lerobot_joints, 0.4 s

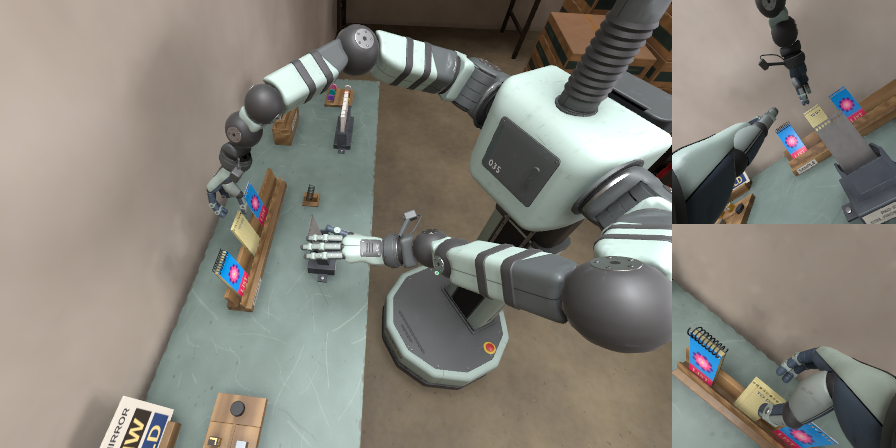R joints 114 20 49 55 53 -19 -11, 675 -230 180, -8 34 -94, 84 -49 -25, 39, tips 13 13 105, 20 65 105, 5 65 105, -8 33 56. L joints 115 19 44 123 -2 53 -37, 493 -41 157, 34 -43 -83, -83 28 -49, 25, tips 47 -87 62, 22 -120 81, 3 -129 86, -15 -122 82. Torso joints 769. Base. Camera 648 300 758, -24 -55 -80, -92 40 0
{"right_j1.pos": 113.6, "right_j2.pos": 20.5, "right_j3.pos": 49.0, "right_j4.pos": 54.9, "right_j5.pos": 53.4, "right_j6.pos": -19.1, "right_j7.pos": -11.4, "right_grip.pos": 49, "right_thumb_x.pos": 12.5, "right_thumb_y.pos": 13.1, "right_thumb_z.pos": 104.7, "right_index_x.pos": 19.6, "right_index_y.pos": 65.1, "right_index_z.pos": 105.2, "right_middle_x.pos": 4.9, "right_middle_y.pos": 65.2, "right_middle_z.pos": 105.1, "right_ring_x.pos": -8.4, "right_ring_y.pos": 33.4, "right_ring_z.pos": 55.6, "left_j1.pos": 115.4, "left_j2.pos": 19.2, "left_j3.pos": 43.8, "left_j4.pos": 123.5, "left_j5.pos": -1.8, "left_j6.pos": 53.4, "left_j7.pos": -37.2, "left_grip.pos": 31, "left_thumb_x.pos": 46.7, "left_thumb_y.pos": -87.4, "left_thumb_z.pos": 62.5, "left_index_x.pos": 22.3, "left_index_y.pos": -120.5, "left_index_z.pos": 81.3, "left_middle_x.pos": 3.1, "left_middle_y.pos": -128.8, "left_middle_z.pos": 85.9, "left_ring_x.pos": -15.0, "left_ring_y.pos": -121.6, "left_ring_z.pos": 82.0, "t1.pos": 768.7, "forward.pos": 0.0, "left.pos": 0.0, "turn_left.pos": 0.0}

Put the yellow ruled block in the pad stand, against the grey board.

{"right_j1.pos": 112.3, "right_j2.pos": 19.0, "right_j3.pos": 48.2, "right_j4.pos": 51.2, "right_j5.pos": 52.7, "right_j6.pos": -20.7, "right_j7.pos": -12.2, "right_grip.pos": 48, "right_thumb_x.pos": 12.3, "right_thumb_y.pos": 14.0, "right_thumb_z.pos": 104.5, "right_index_x.pos": 19.6, "right_index_y.pos": 65.1, "right_index_z.pos": 105.2, "right_middle_x.pos": 5.0, "right_middle_y.pos": 64.6, "right_middle_z.pos": 105.1, "right_ring_x.pos": -8.4, "right_ring_y.pos": 33.4, "right_ring_z.pos": 54.9, "left_j1.pos": 115.4, "left_j2.pos": 19.3, "left_j3.pos": 43.7, "left_j4.pos": 123.5, "left_j5.pos": -1.8, "left_j6.pos": 53.3, "left_j7.pos": -37.2, "left_grip.pos": 31, "left_thumb_x.pos": 46.6, "left_thumb_y.pos": -87.7, "left_thumb_z.pos": 62.5, "left_index_x.pos": 22.3, "left_index_y.pos": -120.5, "left_index_z.pos": 81.3, "left_middle_x.pos": 3.2, "left_middle_y.pos": -128.1, "left_middle_z.pos": 86.6, "left_ring_x.pos": -15.3, "left_ring_y.pos": -122.1, "left_ring_z.pos": 81.4, "t1.pos": 768.8, "forward.pos": -0.1, "left.pos": 0.1, "turn_left.pos": 0.0}
